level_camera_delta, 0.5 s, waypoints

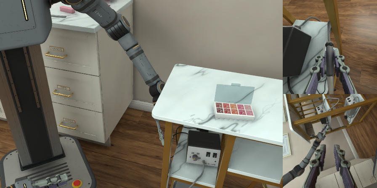R -262 775 619, 81 20 55, -32 94 13, 20. L 118 839 885, 16 69 -70, -98 21 -1, 18. Camera 881, 1 56 83, 100 -1 0

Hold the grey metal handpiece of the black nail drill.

R499500500500500500500 L405511482483440548482
